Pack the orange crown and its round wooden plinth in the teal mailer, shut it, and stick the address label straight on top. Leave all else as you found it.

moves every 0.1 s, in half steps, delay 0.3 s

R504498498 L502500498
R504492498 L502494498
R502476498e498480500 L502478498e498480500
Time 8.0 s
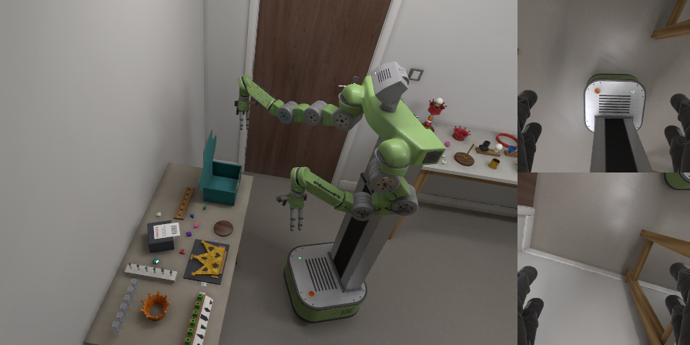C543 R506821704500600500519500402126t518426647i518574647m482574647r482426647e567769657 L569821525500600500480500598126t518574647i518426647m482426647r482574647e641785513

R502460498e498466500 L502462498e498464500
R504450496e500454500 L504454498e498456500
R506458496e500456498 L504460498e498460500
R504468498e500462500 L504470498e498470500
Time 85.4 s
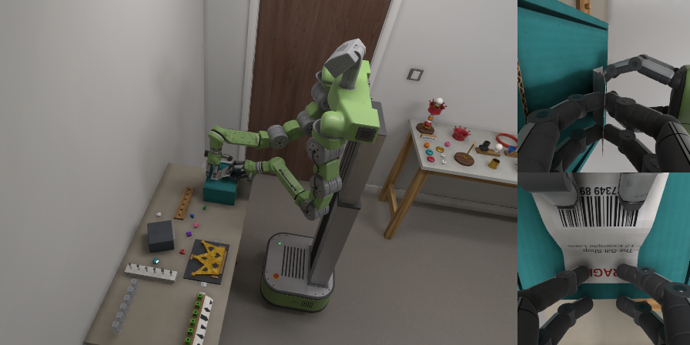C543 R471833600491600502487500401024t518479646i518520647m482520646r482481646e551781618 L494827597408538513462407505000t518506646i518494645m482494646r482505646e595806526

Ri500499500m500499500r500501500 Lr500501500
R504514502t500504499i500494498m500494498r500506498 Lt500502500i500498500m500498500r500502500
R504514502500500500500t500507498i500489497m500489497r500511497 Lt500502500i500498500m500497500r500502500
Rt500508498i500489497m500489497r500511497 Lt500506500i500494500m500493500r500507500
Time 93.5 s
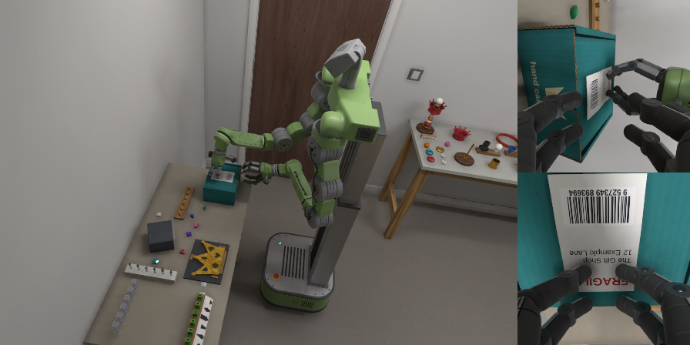C543 R476833600483599502488500401023t519481647i518519647m482520647r482480647e557786619 L515824591408538513462408505049t518533646i518468646m482468646r482532646e597803511

R542506497 L510496473t500517500i500482500m500482500r500519500
R544506497 L509498483t500516500i500482500m500482500r500518500
R544506497i500503500 Lt500517500i500484500m500484500r500516500
R542502497 Lt500510500
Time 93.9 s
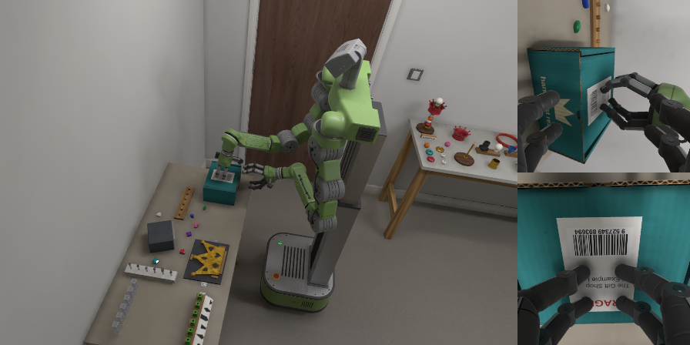C543 R484834599483598502487500401023t519480647i518519647m482520647r482480647e565789620 L518823583408538513462408505095t518556647i518445647m482445647r482555647e599800503

R534484498500500500500 Lt500505500
R524462503t500497500i500505501m500503500r500497500 Li500499500m500499500
R517452525t500492500i500508500m500508500r500491500 L502498500
R519454547502500500500t500487500i500512500m500513500r500486500
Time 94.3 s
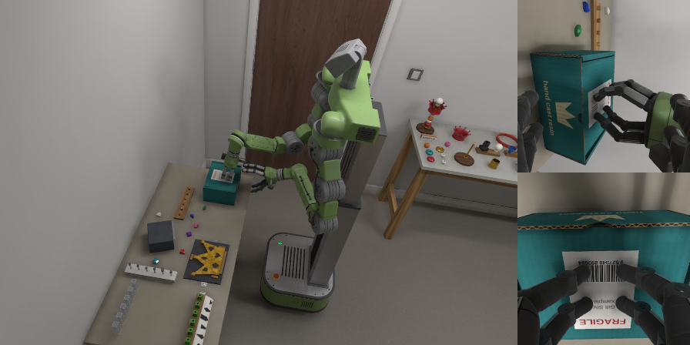C543 R492834598483599502487500401025t519480647i518521647m482520647r482480647e572792621 L519822582408538513462407505126t518574647i518427647m482426647r482574647e599799500

R524460566502500502500t500484500i500515500m500517500r500483500
R528464576t500483500i500517500m500518500r500482500
R529468582t500483500i500518500m500519500r500482500
R529468582t500483500i500519500m500519500r500481500
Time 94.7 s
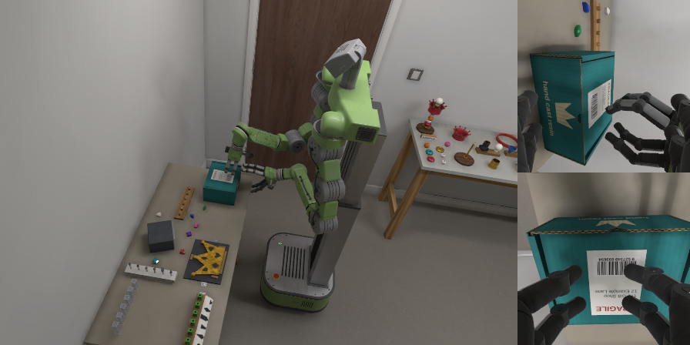C543 R495825604482598502488500401045t519469647i518530647m482529647r482470647e575790623 L519822581408538513462408505126t518574647i518426647m482426647r482574647e599799500

R527470582502500502500t500482499i500519499m500519499r500481499e531484522 Le500502500
R527470580t500483499i500518499m500518499r500481499
R527470578t500482499i500518499m500518499r500482499
R526470572500502500500t500490501i500513500m500513500r500487500
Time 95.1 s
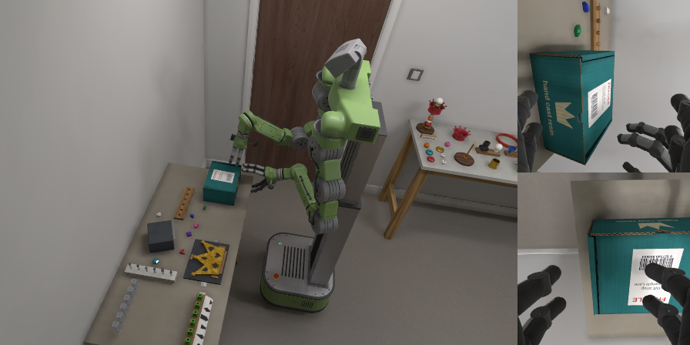C543 R500818620481598502488500401089t519447647i518552647m482552647r482448647e581789628 L519822582408538513462407505126t518574647i518426647m482426647r482574647e599799500

R521478555t500495501
R514486537502500500500t500497500i500502500
R507494518502500500500
hold
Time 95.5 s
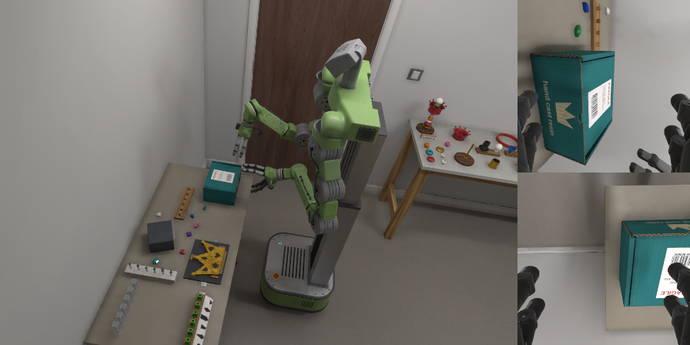C543 R505812635480598502487499401126t519428647i518573647m482573646r482427646e586786632 L519822582408538513462407505126t518574647i518426647m482426647r482574647e599799500

hold
hold
Rt500501500
hold
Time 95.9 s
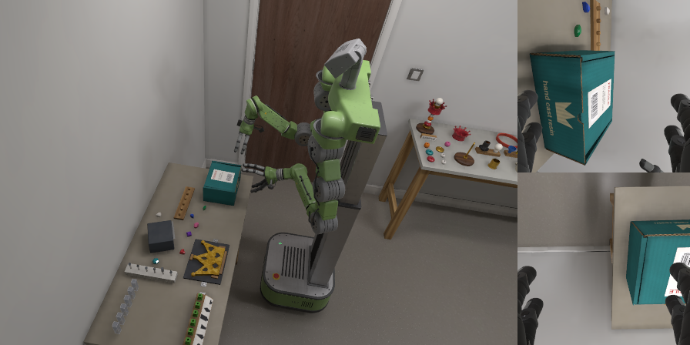C543 R506811639480598502487500401126t519425646i518574647m482574647r482426647e587785633 L519822582408538513462407505126t518574647i518426647m482426647r482574647e599799500

hold
L502500498
hold
hold
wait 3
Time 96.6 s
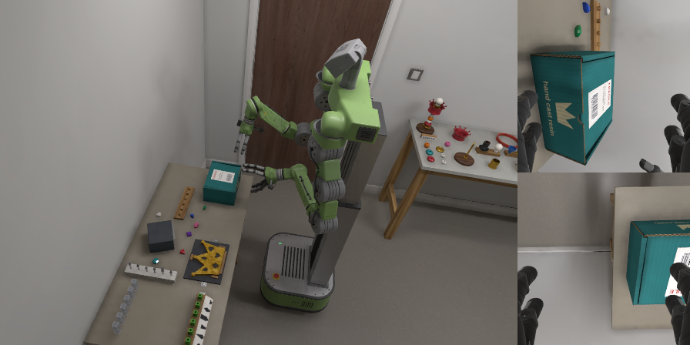C543 R506811639480598503487500401126t519426646i518574647m482574647r482426647e587785633 L519822581408538513462407505126t518574647i518426647m482426647r482574647e599799500

hold
hold
hold
hold
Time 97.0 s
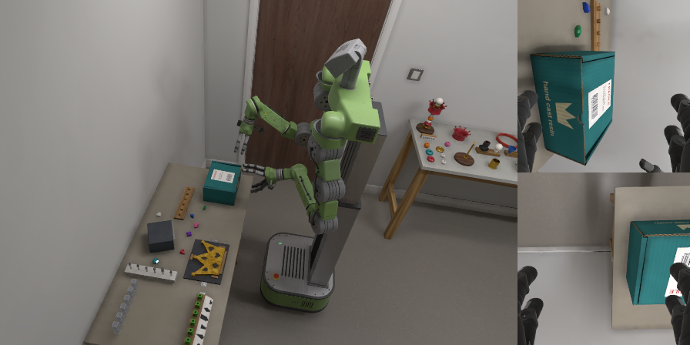C543 R506811639480598503487500401126t519426646i518574647m482574647r482426647e587785633 L519822581408538513462407505126t518574647i518426647m482426647r482574647e599799500

hold
hold
hold
hold
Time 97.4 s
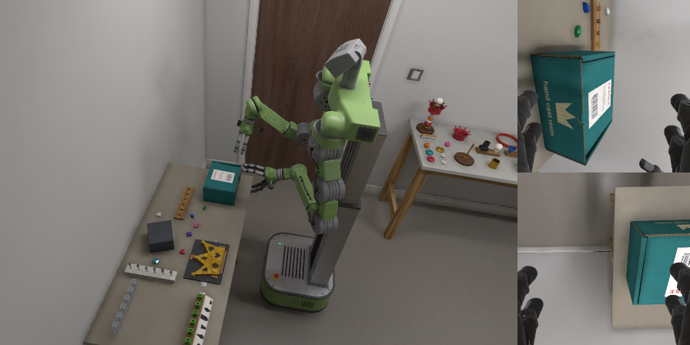C543 R506811639480598503487500401126t519426646i518574647m482574647r482426647e587785633 L519822581408538513462407505126t518574647i518426647m482426647r482574647e599799500

done
